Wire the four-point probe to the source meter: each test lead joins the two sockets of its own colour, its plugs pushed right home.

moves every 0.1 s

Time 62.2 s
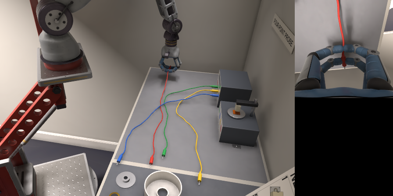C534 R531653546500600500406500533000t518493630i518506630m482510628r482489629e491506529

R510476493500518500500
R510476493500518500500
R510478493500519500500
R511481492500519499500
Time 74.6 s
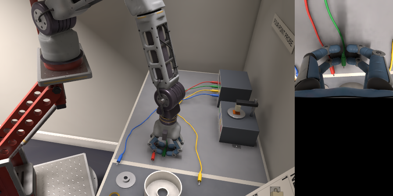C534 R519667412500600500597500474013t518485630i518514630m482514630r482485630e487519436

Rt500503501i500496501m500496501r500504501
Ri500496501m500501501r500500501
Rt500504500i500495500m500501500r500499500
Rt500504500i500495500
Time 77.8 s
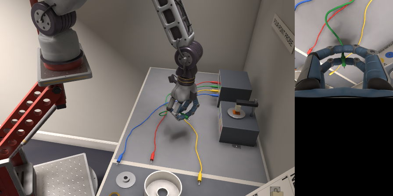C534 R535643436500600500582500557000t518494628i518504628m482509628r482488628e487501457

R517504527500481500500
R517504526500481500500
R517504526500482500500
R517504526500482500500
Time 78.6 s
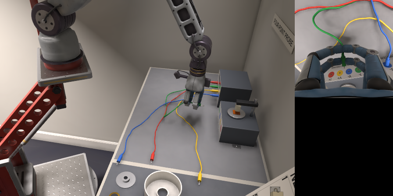C534 R549646458500600500539500592000t518494628i518504628m482509628r482488628e496506471

R520511521500485500500
R522517515500488500500
R519519507500493500500
R515518500
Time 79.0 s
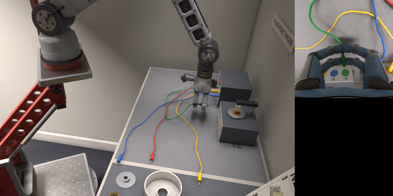C534 R558653463500600500525500597000t518494628i518504628m482509628r482488628e502514475

R510514498
R507509499
R503505499
R502503499
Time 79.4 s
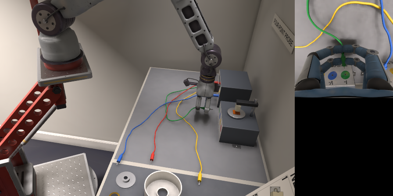C534 R560657463500600500525500597000t518494628i518504628m482509628r482488628e504519474

hold
hold
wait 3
R507499499500500497500
R513499499499500495500
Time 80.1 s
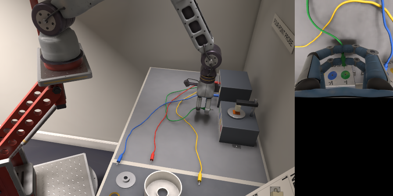C534 R562657462501600500525500597000t518494628i518504628m482509628r482489628e504519474

R513499498499500496500
R510500499
R508500498
R507500499
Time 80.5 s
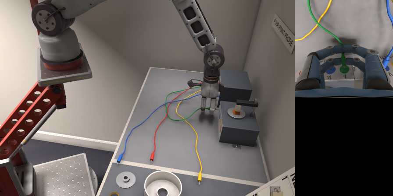C534 R566657462505600499525500597000t518494628i518504628m482509628r482489628e505521474

R508500498
R508499498
R509499498
R509499498
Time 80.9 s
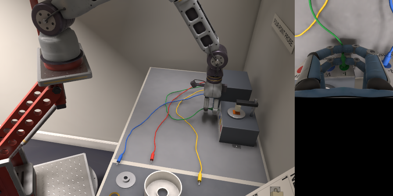C534 R569657461504600499525500597000t518494628i518504628m482509629r482489628e506522474

R509499498
R510499498
hold
hold
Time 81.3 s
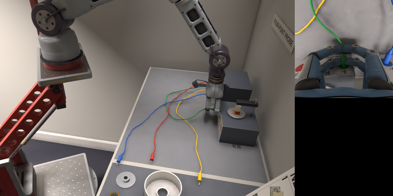C534 R571657461504600499525500597000t518494628i518504628m482509628r482489628e506524474

R502499500
R499499500
R499499500
hold
Rm500474480
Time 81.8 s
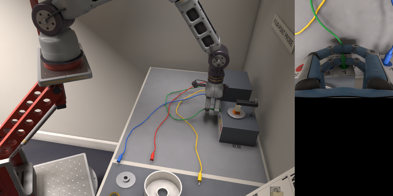C534 R570657461505600499525500597000t518494628i518504628m482509629r482489629e506523474

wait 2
R502500499
R504500499
R505499499
hold
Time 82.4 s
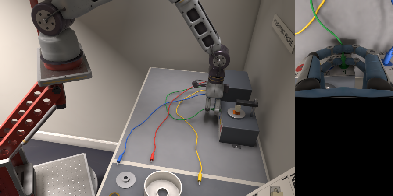C534 R570657461504600499525500597000t518494628i518504628m482509629r482489629e506523474

hold
R503499499t501514489i500478482m500477483r500524483
R501499500t501504496i500492493m500489493r500512493
Rt500490502i500510500m500505500r500497500
Rt500486502i500516502m500511502r500491502
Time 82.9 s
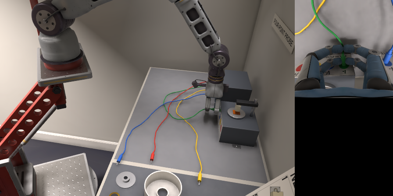C534 R570656461505600499525500597003t518489629i518508628m482512629r482487629e506523474

Rt500486503i500517502m500512502r500490502
Rt500492501i500511502
Rt500498500i500504501m500503501r500497501
R499498500t500501499
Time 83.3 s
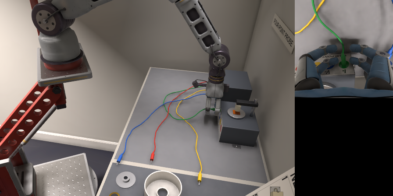C534 R571656461505600499525500597027t518478631i518521631m482521631r482478631e506523474

R497488500m500499500r500501500
R492477499500502500500t500501500
R482471492500507501500
R473473485501512502500
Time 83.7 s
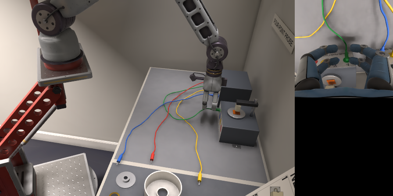C534 R567648460505600499530500596025t518479631i518521631m482521631r482479631e502516474

R468480479501515503500
R466487476501518503500
R466492476501519502500
R467493477501519502500
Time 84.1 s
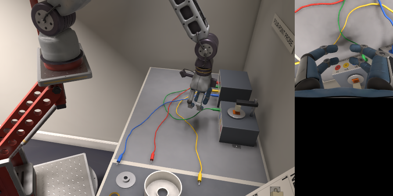C534 R553642450501600500552499585025t518480631i518521631m482521631r482479631e495506468

R468496479500519501500
R468498480500519501500
R468499481500519501500
R469500481500519501500
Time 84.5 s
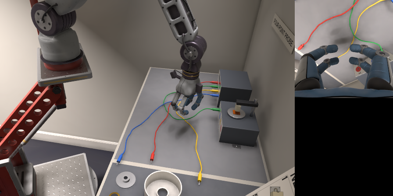C534 R537641440500600500576500565025t518480631i518521631m482521631r482479631e488501462

R469500482500519500500
R470500482500519500500
R470500482500519500500
R469500482500519501500
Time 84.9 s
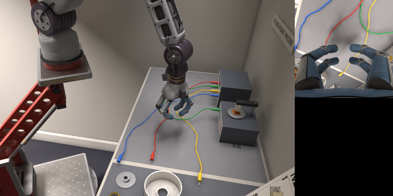C534 R524641433501600500591499541025t518480631i518521631m482521631r482479631e482497456

R468500482500519501500
R468500481500519500500
R466502480499519500500
R464503478499519501500
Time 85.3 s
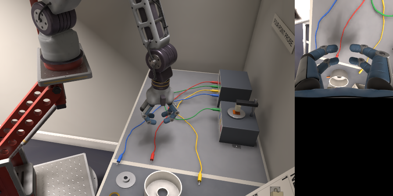C534 R512641425500600500599500517025t518480631i518521631m482521631r482479631e476494450

R460504476500518501500
R456506474500518500500
R454508473500518500500
R455511474500516500500
